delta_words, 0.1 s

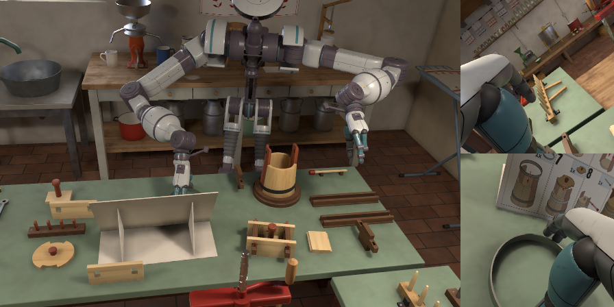R -130 1108 1369, 10 99 -2, -18 0 -98, 119, tips 21 -30 142, 30 147 142, 6 147 144. L 510 804 1288, 9 91 -40, -6 41 91, 55, tips 22 -6 153, 21 -109 155, 9 -54 93. Base. Camera 1121, 3 54 84, 100 -5 0

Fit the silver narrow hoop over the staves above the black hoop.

R right 0t500503503i500489508m500488508 L right 0 close 1t500500500i500500500m500500500 B500500500
